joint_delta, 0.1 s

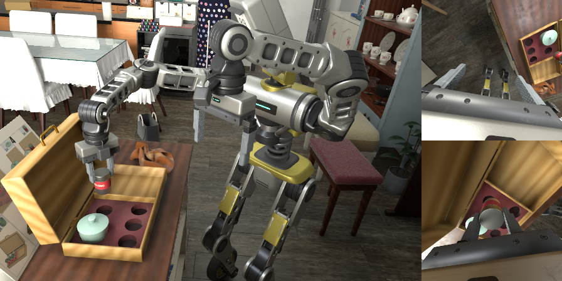R joints 103 30 -110 62 -74 84 -57, 571 -235 156, -1 0 -100, -100 7 1, 48. L joints 137 15 -128 52 -42 102 -153, 513 169 411, 0 0 -100, 0 -100 0, 110. Torso joints 386. Base. Camera 941 513 726, -66 -57 -48, -68 73 6

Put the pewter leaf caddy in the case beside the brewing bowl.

R476471505458498488463496 L500501500501500500500500 B500500500
